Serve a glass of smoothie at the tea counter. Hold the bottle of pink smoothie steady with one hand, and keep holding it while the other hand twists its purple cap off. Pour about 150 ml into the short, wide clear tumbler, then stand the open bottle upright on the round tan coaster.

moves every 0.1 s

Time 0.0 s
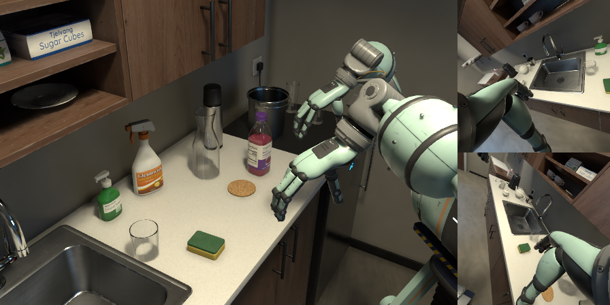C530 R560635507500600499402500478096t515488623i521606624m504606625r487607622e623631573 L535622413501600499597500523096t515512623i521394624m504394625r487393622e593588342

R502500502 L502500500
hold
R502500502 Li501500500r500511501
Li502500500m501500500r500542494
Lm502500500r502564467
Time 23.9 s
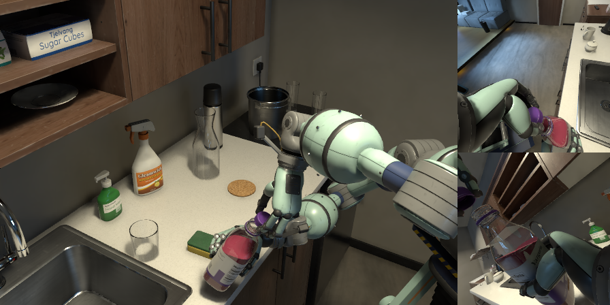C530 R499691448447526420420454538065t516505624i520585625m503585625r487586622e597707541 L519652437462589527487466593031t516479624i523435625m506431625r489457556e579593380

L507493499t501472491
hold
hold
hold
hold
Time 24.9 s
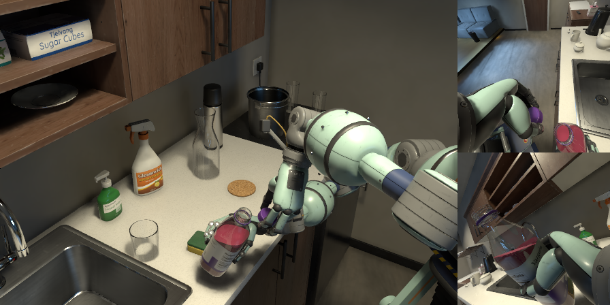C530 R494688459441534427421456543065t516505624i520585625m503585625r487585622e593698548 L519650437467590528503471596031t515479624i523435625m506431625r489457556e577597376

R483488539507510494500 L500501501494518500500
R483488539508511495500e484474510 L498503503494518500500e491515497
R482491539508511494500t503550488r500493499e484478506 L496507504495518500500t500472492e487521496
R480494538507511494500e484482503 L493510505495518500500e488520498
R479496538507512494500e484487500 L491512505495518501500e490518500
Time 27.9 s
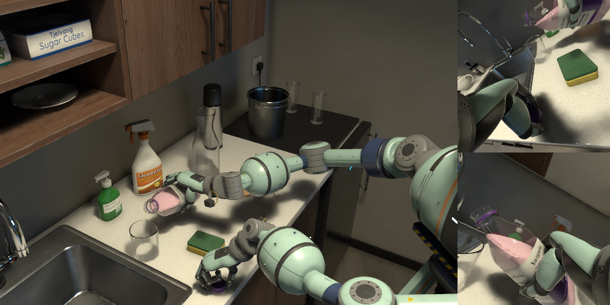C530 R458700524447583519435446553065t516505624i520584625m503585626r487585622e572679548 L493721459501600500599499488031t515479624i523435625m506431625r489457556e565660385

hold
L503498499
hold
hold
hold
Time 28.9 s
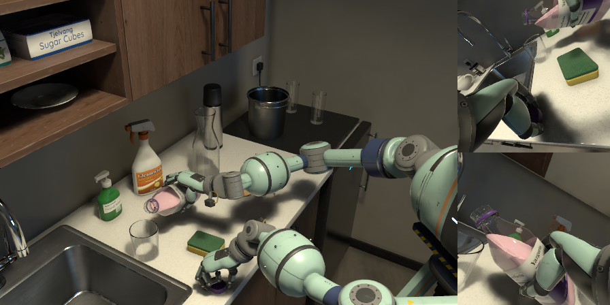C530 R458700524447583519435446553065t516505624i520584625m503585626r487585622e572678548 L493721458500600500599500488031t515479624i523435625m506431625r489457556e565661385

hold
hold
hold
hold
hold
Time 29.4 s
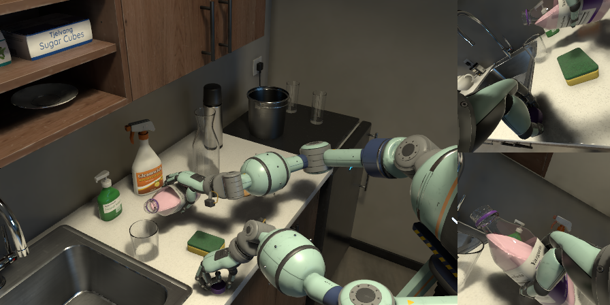C530 R458700524447583519435446553065t516505624i520584625m503585626r487585622e572678548 L493721458500600500599500488031t515479624i523435625m506431625r489457556e565661385

R502496501 Lt501473492i499512496
R498497508502499499500 Lt500487498i499506499m500507498
R494498514503499499500 Lt501500500i499500500m500501500
R496498512505500498500 Lt500501500i499499500m500499500
R501499506506500498500 Li500499500
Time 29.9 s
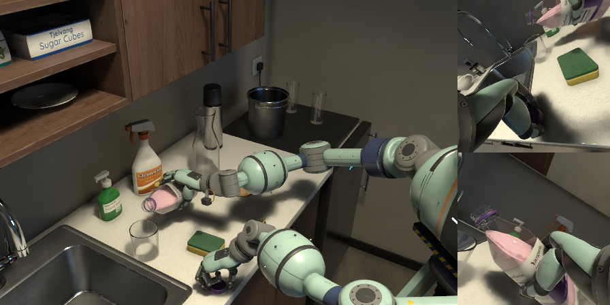C530 R455701528449583522433445551065t516505624i520584625m503584626r487585622e572678548 L493721458500600500599500488035t515481624i523434626m506430626r489457556e565661385

R504497501507500497500 Lt500500499i500499500m500499500
R504496501507500497500 L504497499i500499500m500498500
R504493500506500497500 L504491499t500504500i500494500m500495500r500500501
R504492500505500498500 L503483499t500507500i500488499m500491499r500501505
R503491500503500499500 L504472499t500509501i500486500m500490500r501503506
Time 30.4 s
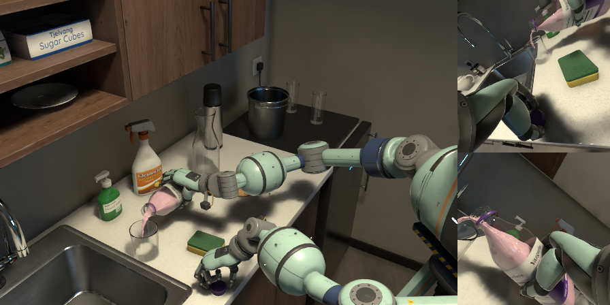C530 R456700529453582532430443544065t516505624i520584625m504584626r487585622e570677547 L493718458500600500599500488044t515485624i523427626m506424625r489458557e565660384

R503492500502500499500 L505463498t500509500i500487500m501489500r501502507
L508454494t500509500i500489500m501489500r500501505
R503494499501500499500 L512449489500499500500t500509500i500490500m500490500r500500504e497474486
L519452480500497500500t500506500m500494500e498475475
L525459470500496500500
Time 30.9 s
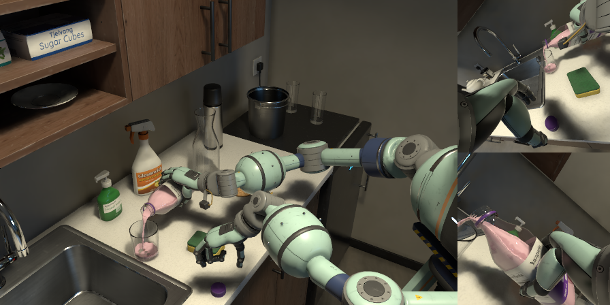C530 R456699530454582534430443543065t516505624i520584625m504584626r487585622e569677546 L497696454500600500599500490074t515498624i523409626m506409625r490460566e563648376

L530467463500495500500
L532471460500494500500
L533476458500494499500
L534478457500494499500
L534480457500494499500e512493459
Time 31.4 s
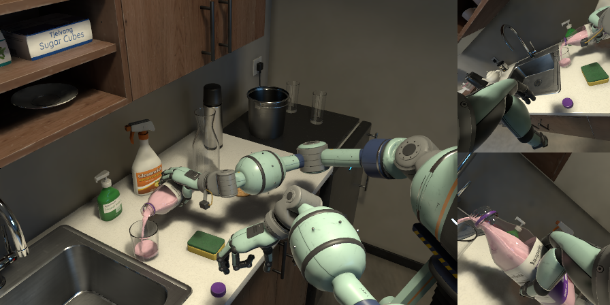C530 R456699529454582534429443543065t516505624i520584625m504584626r487585622e569677547 L512682433499600500600501500076t515499624i523408626m506408625r490460566e566642353

L533480458500494499500e514491461
L529482464500495499500
L525487471499496499500
L518490479499497499500
L513493485
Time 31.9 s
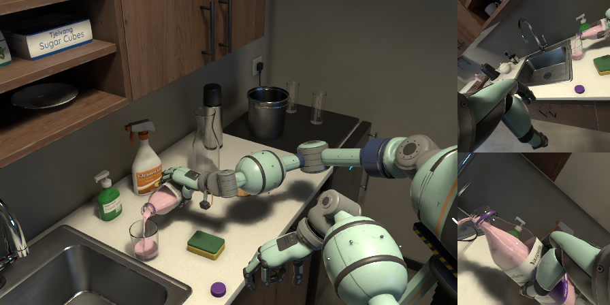C530 R456699529454582534429443543065t516505624i520584625m504584626r487585622e569677546 L524674415499600500600501508076t515499624i523408626m506408625r490460566e572637337

L508496493500499499500
hold
L503499500
hold
hold
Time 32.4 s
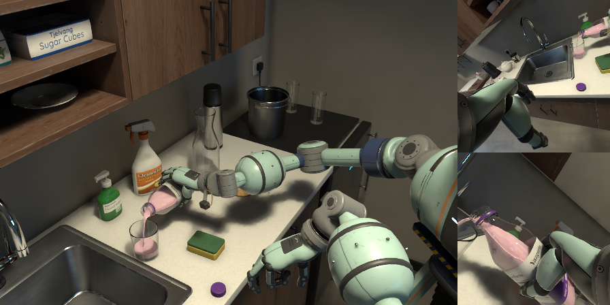C530 R456699529454582534429443543065t516505624i520584625m504584626r487585622e569677546 L525674413500600500600500509076t515499624i523408626m506408625r490460566e573637335

hold
R504496500
hold
hold
hold
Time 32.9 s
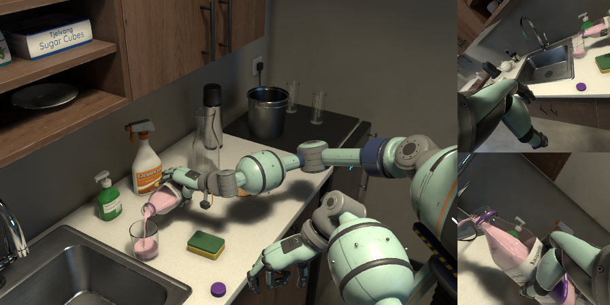C530 R456699529454582534429443543065t516505624i520584625m504584626r487585622e570677547 L525674413500600500600500509076t515499624i523408626m506408625r490460566e573637335

hold
hold
hold
hold
hold
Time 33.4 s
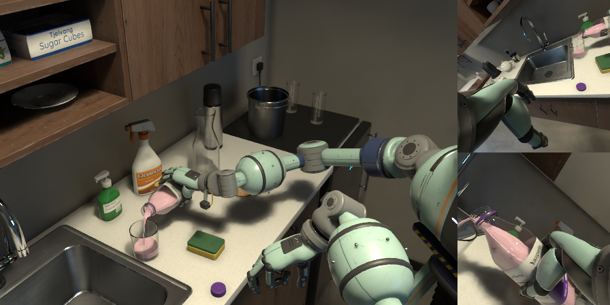C530 R456699530454582534429443543065t516505624i520584625m504584626r487585622e570677547 L525674413500600500600500509076t515499624i523408626m506408625r490460566e573637335

hold
R503495500
R503495500501500500500
R503495500
hold
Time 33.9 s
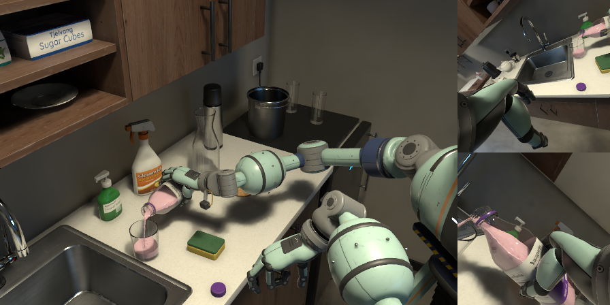C530 R456698530455582535429443542065t516505624i520584625m504584626r487585622e569677547 L525674413500600500600500509076t515499624i523408626m506408625r490460566e573637335

R503495500
hold
R503495500501500500500
hold
hold
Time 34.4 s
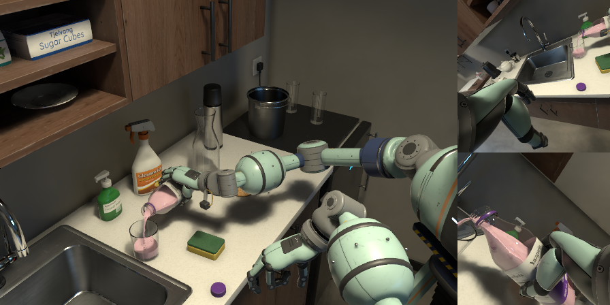C530 R456698530455582535429443541065t516505624i520584625m504584626r487585622e569677547 L525674413500600500600500509076t515499624i523408626m506408625r490460566e573637335

hold
hold
hold
hold
R503495500
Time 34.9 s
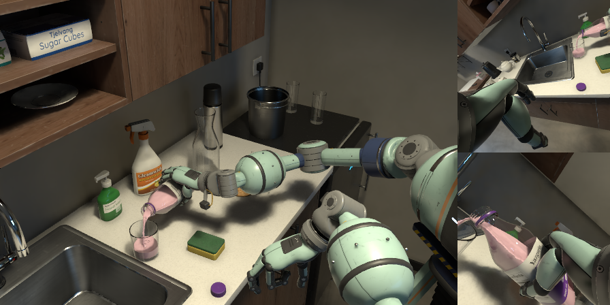C530 R456698530455582535429443541065t516505624i520584625m504584626r487585622e569677547 L525674413500600500600500509076t515499624i523408626m506408625r490460566e573637335

hold
R503495500501500499500
R503495500
R503495500
R503495500
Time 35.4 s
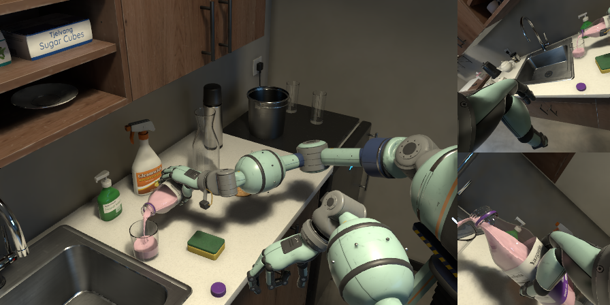C530 R456698530455582536429443541065t516505624i520584625m504584626r487585622e569676546 L525674413500600500600500509076t515499624i523408626m506408625r490460566e573637335

hold
R503495500501500500500
hold
hold
hold
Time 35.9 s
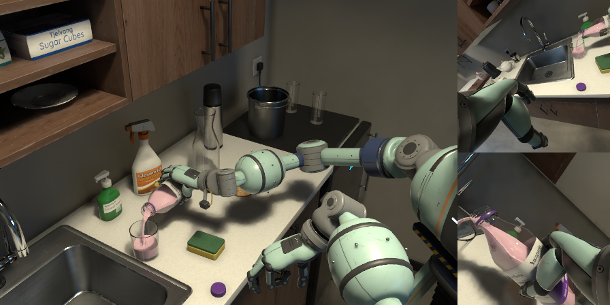C530 R456697530456582537428443540065t516505624i520584625m504584626r487585622e569676546 L525674413500600500600500509076t515499624i523408626m506408625r490460566e573637335

hold
hold
hold
hold
hold
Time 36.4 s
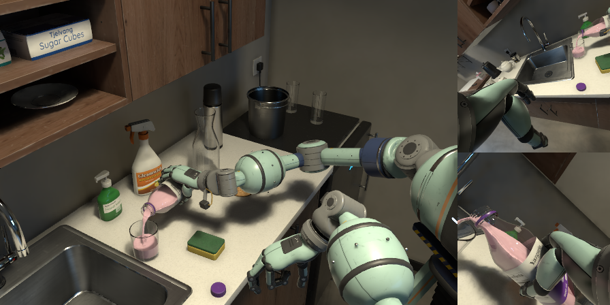C530 R456697530456582537428443540065t516505624i520584625m504584626r487585622e569676546 L525674413500600500600500509076t515499624i523408626m506408625r490460566e573637335

hold
hold
hold
R503498500498500501500
R504501500496500502500
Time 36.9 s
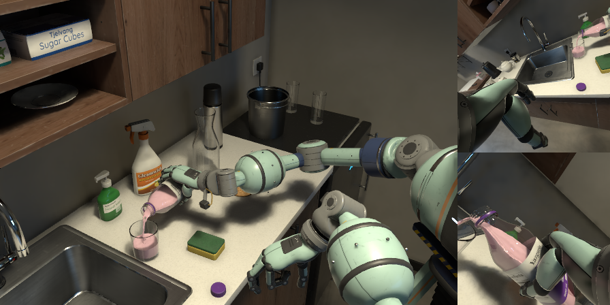C530 R456697530455582536429443541065t516505624i520584625m504584626r487585622e569676546 L525674413500600500600500509076t515499624i523408626m506408625r490460566e573637335

R504505500494500503500
R503506499492500503500
R502503499491500504500
R502498499491500504500
R503496499492500504500e494502493
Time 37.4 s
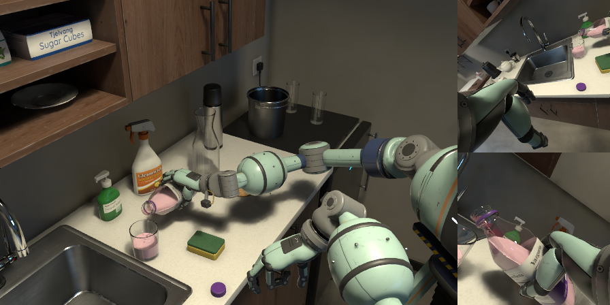C530 R455701529450583525432445548065t517505624i520584625m504584626r487585622e571678548 L525674413500600500600500509076t515499624i523408626m506408625r490460566e573637335

R503493499494501503500e493502492
Re492503491
R503496500499500500500 L503500500
hold
hold
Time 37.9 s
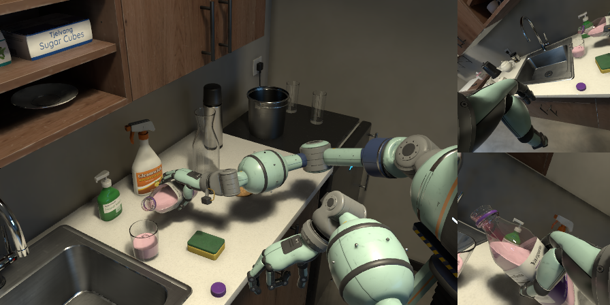C530 R455700528448583520434446552065t517505624i520584625m504584626r487585622e572678548 L526674413500600500600500509076t515499624i523408626m506408625r490460566e573637335

R503496500
hold
hold
R503497500502500499500
R504498501504501498500
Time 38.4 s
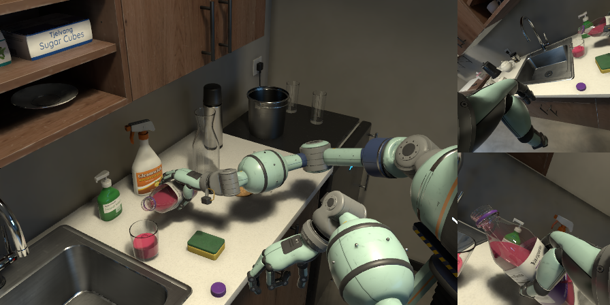C530 R455700528448583521433446551065t517505624i520584625m504584626r487585622e572678548 L526674413500600500600500509076t515499624i523408626m506408625r490460566e573637335

R504500502506501497500
R504500502508501497500
R504495501509500496500
R504489500509500496500
R503485501508500496500
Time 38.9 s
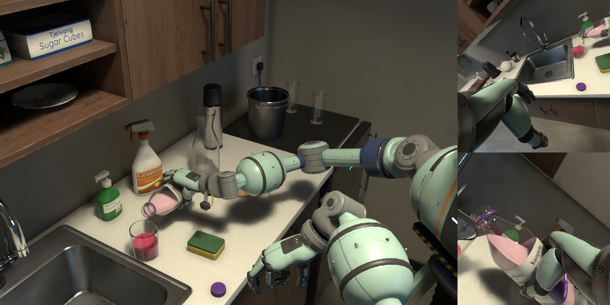C530 R456700530454582533430443544065t517505624i520584625m504584626r487585622e570677547 L525674413500600500600500509076t515499624i523408626m506408625r490460566e573637335

R503487500507500497500
R503490500505500498500
R503493499
hold
R503496500500500500500
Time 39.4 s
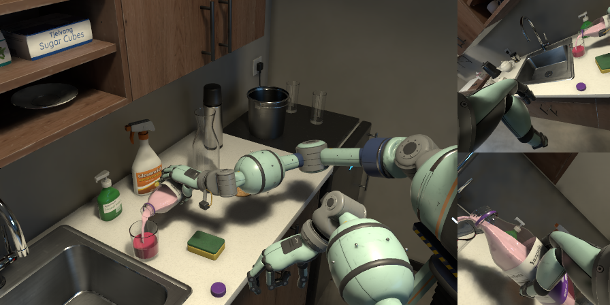C530 R456697530457581539428443540065t517505624i520584625m504584626r487585622e568676546 L526674413500600500600500509076t515499624i523408626m506408625r490460566e573637335

hold
hold
hold
hold
R503499500498500501500
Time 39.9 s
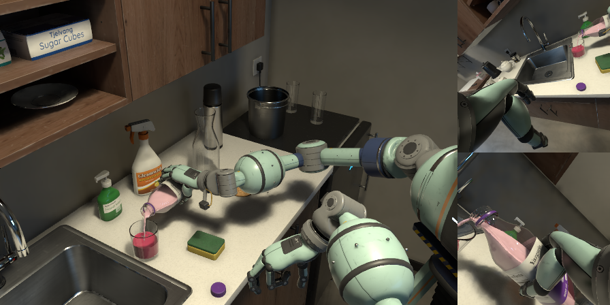C530 R456697530457581539428443540065t517505624i520584625m504584626r487585622e568676546 L526674413500600500600500509076t515499624i523408626m506408625r490460566e573637335

R503502500496500502500
R503505500494500503500
R503506500492500503500
R503504499491500504500
R502500499490500505500
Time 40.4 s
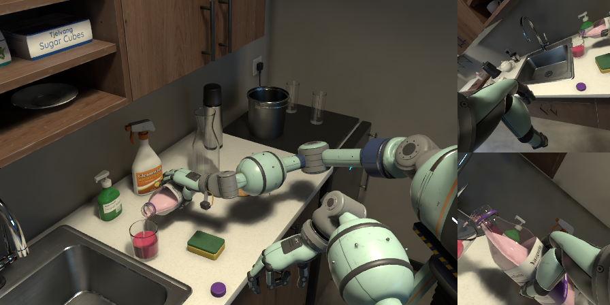C530 R456701529452583530431444546065t517505624i520584625m504584626r487585622e571678547 L526674413500600500600500509076t515499624i523408626m506408625r490460566e573637335

R502496499492500504500
R503494499494500502500
Re492501492
R503495500499500501500
hold
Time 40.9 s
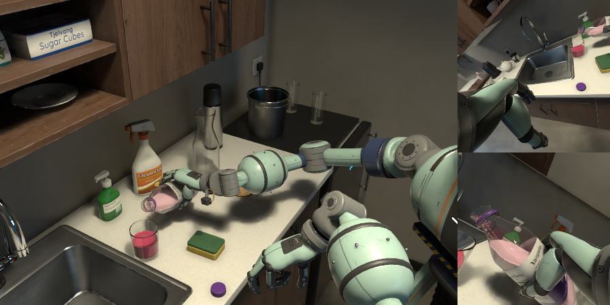C530 R455700528449583522433445551065t517505624i520584625m504584626r487585622e572678548 L526674413500600500600500509076t515499624i523408626m506408625r490460566e573637335

hold
hold
hold
hold
hold
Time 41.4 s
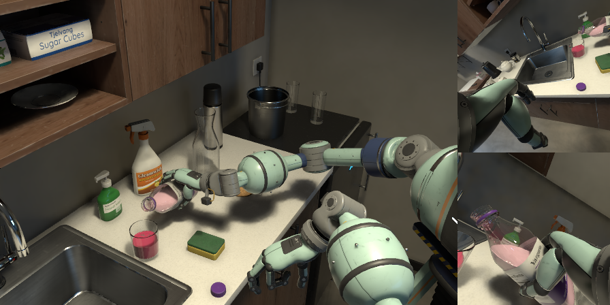C530 R455700528448583522434445551065t517505624i520584625m504584626r487585622e572678548 L526674413500600500600500509076t515499624i523408626m506408625r490460566e573637335

hold
hold
hold
hold
hold
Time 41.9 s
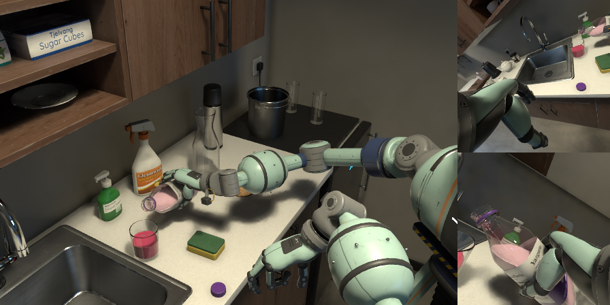C530 R455700528448583522434445551065t517505624i520584625m504584626r487585622e572678548 L526674413500600500600500509076t515499624i523408626m506408625r490460566e573637335

R503497500
hold
hold
hold
hold
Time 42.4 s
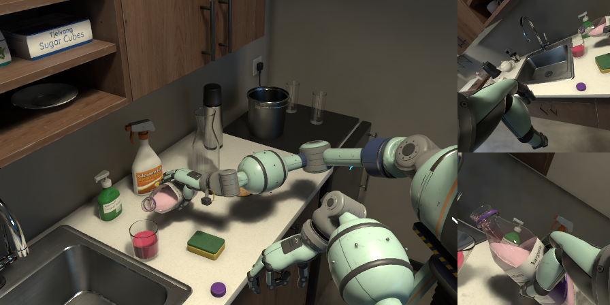C530 R455700528448583522434445551065t517505624i520584625m504584626r487585622e572678548 L526674413500600500600500509076t515499624i523408626m506408625r490460566e573637335

hold
hold
hold
R507494503498502503500
R512492506495504507500
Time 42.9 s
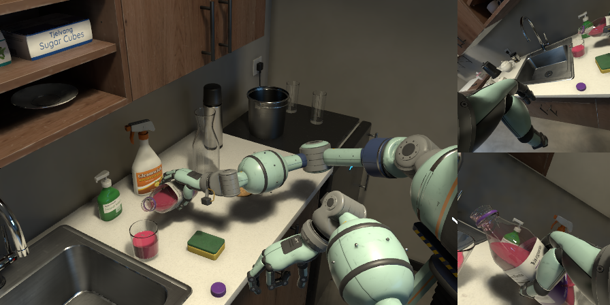C530 R456700529447582522435445552065t517505624i520584625m504584626r487585622e572678548 L525674413500600500600500509076t515499624i523408626m506408625r490460566e573637335

R517490509492506510500
R520489510490507512500
R521488512490508514500
R521488512490508515500e508504504
R520488512490507514500e507503503
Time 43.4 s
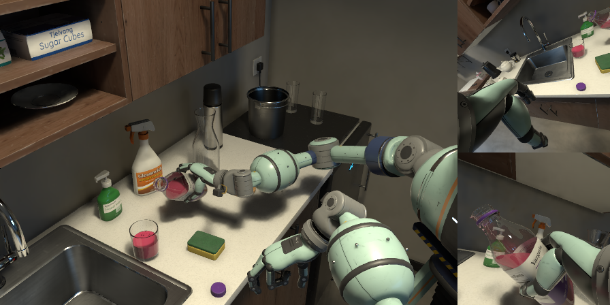C530 R464695533432571516455442568065t517505624i520584625m503584626r487585622e580678554 L526674413500600500600500509076t515499624i523408626m506408625r490460566e573637335

R520488512489507514500e506505501
R521489512489508514500e506506500
R523490513489508514500e506506500
R524489515489508514500e507504502
R525490516489508513500e507502503
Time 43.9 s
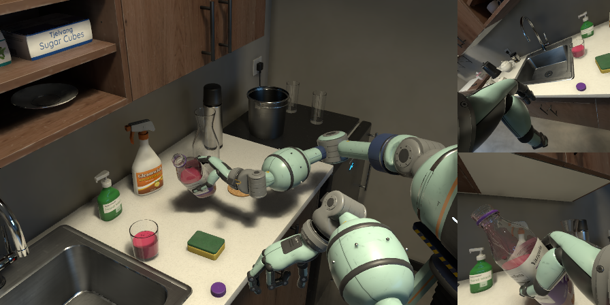C530 R473690539417554513480448583065t517505624i520584625m503584626r487585622e588676560 L526674413500600500600500509076t515499624i523408626m506408625r490460566e573637335

R527491519488507513500
R529492523487506512500
R534495528487505511500
R538496533487505510500e513456516
R533496529491505507500e507459511
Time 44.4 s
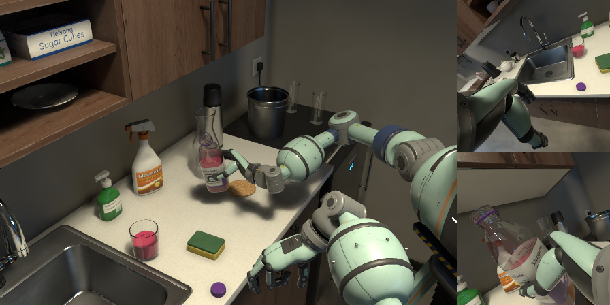C530 R487687550408538511497467594065t516505624i520584625m503584626r487585622e598658569 L526674413500600500600500509076t515499624i523408626m506408625r490460566e573637335

R523494522496505504500e507490504 L502499500
R510486510497500504500e519534501
R513499509495498500500e522534502
R518503514496499499500t505554485e513509502
R517502512496500500500e499486502
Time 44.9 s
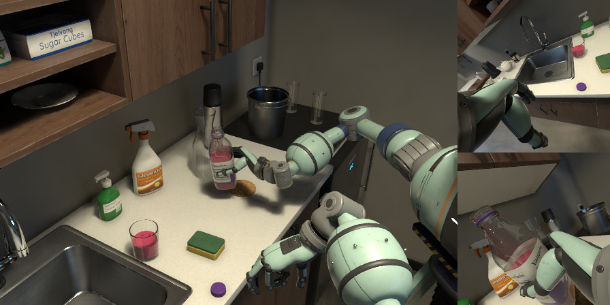C530 R493688555407536509499473596065t515505624i520584625m503585626r487585622e608661571 L525674413500600500600500509076t515499624i523408626m506408625r490460566e573637335

R511492507497499502500e494485501
R510496505497499501500
R508497505497499501500
R509498507497500501500
R510498507
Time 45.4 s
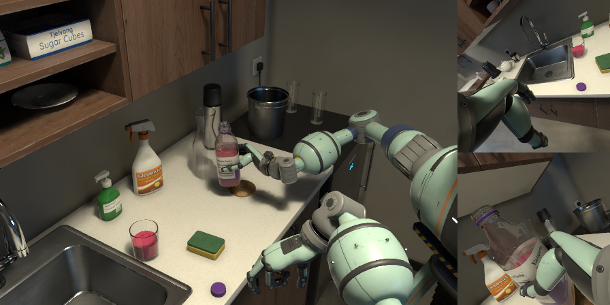C530 R496687559406533506499479598065t516505624i520584625m503585626r487585622e615664571 L525674413500600500600500509076t515499624i523408626m506408625r490460566e573637335

R516500512495499502500
R527504522490498504500
R533510530488497504500e544532489
R529518527490496504500e536536483
R518522517493497504500e519536481
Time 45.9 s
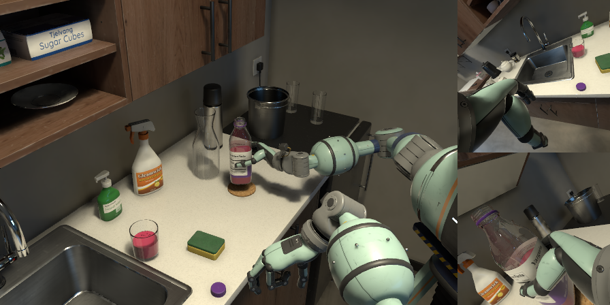C530 R508692570404528498496493600064t516505624i520584625m503585626r487585622e637679565 L526674413500600500600500509076t515499624i523408626m506408625r490460566e573637335

R509521508496498502500e503531483
R504517502e495525487
R503512500e491519491
R503507500e489514494
R504503501e489511495
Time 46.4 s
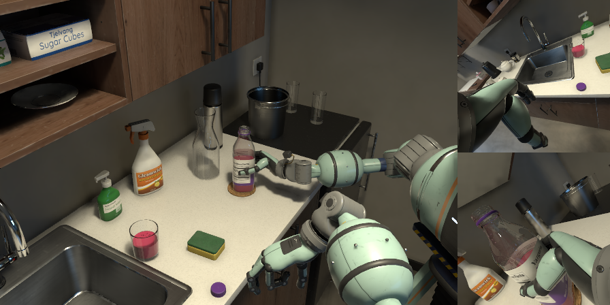C530 R509701572404527495494496600064t516505624i520585625m503585626r487585622e642691557 L525674413500600500600500509076t515499624i523408626m506408625r490460566e573637335

R503502500e489509496
Re488505499
R502501500
hold
hold
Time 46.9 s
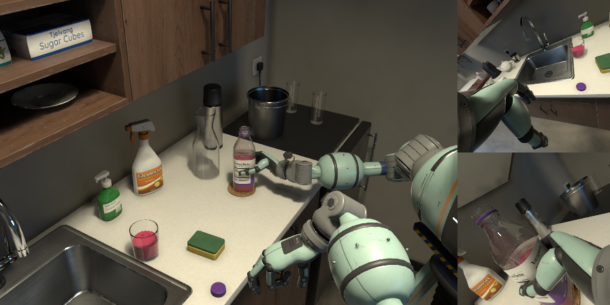C530 R510701572404526495494496600064t517505624i520585625m504585626r487585622e642693556 L526674413500600500600500509076t515499624i523408626m506408625r490460566e573637335

R502502500t502534495i500480498m500488498r500496500
Rt500506500i500497500m500498500r500499500
Rt499500500i500501500m500501500r500501500
R502502501499500500500t499499500
Ri499500500m500501500r500501500
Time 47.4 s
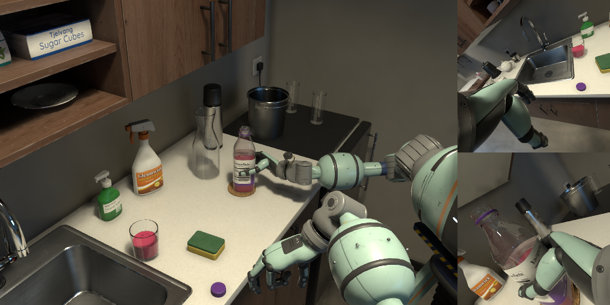C530 R510702572404526495494496600069t518503624i521587625m504587626r488586622e642693556 L526674413500600500600500509076t515499624i523408626m506408625r490460566e573637335

Rt499500500i500501500r500501500
Rt500497500i500504500m500504500r500504500
R501499500t499495500i500508500m500506500r500507500
R501499500t498494500i500510500m500509499r500510500
Rt498494500i500510500m500510499r500511500
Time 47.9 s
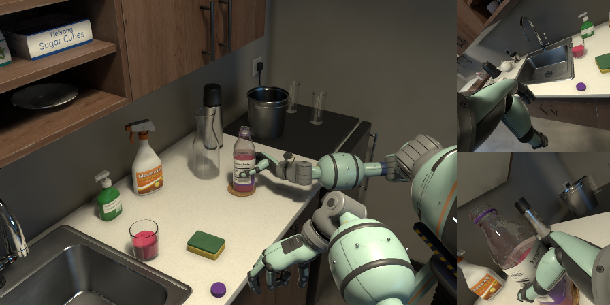C530 R510702572404526495494496600081t516497624i520595625m504593626r487594622e642693556 L526674413500600500600500509076t515499624i523408626m506408625r490460566e573637335

Rt499494500i501507500m500511499r500511500
Rt499493499i501508499m500510500r500509500
Rt500494499
hold
hold
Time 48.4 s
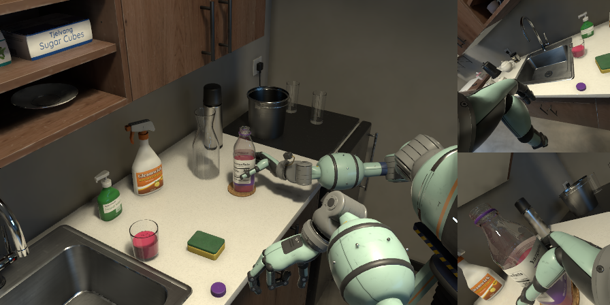C530 R510702572404526495494496600096t515488623i521606624m504606626r487606622e642693556 L526674413500600500600500509076t515499624i523408626m506408625r490460566e573637335

hold
hold
hold
hold
hold
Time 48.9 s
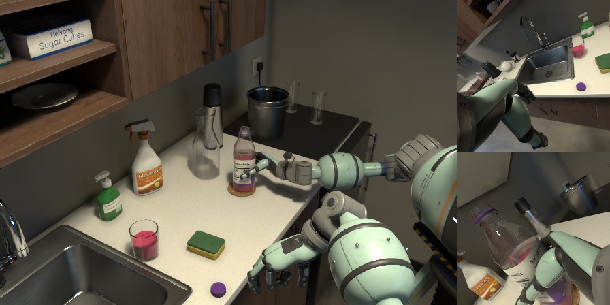C530 R510702572404526495494496600096t515487623i521606624m504606626r487606622e642693556 L526674413500600500600500509076t515499624i523408626m506408625r490460566e573637335

R501501500
hold
hold
hold
R510498501e497505498
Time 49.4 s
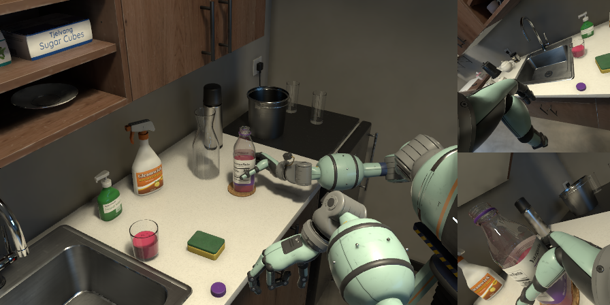C530 R510702572404526495494496600096t515487623i521606624m504606626r487606622e642694555 L526674413500600500600500509076t515499624i523408626m506408625r490460566e573637335

R520496502e507510491
R531493502e518512484
R539488503e525508483
R546484503e531504482
R550481504e534501481
